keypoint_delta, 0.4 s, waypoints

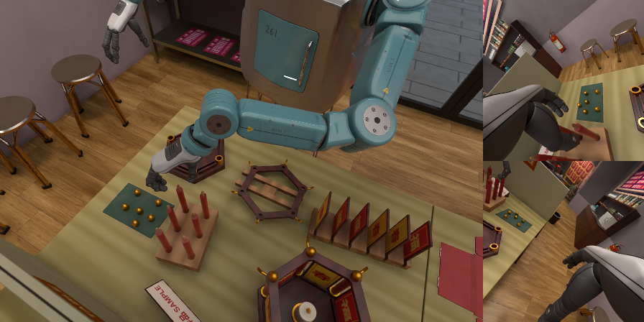R -333 464 769, 0 100 0, -66 0 -75, 96, tips 15 -12 123, 24 105 124, 6 106 125. L -134 516 328, 0 100 0, 96 0 29, 45, tips 15 -16 124, 24 -77 125, 7 -77 125. Base. Camera 1500, 2 80 60, 100 -3 0

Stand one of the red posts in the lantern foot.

R500500500i500500500m500500500 L500552500485501496515501504t500494500i500507500m500507500
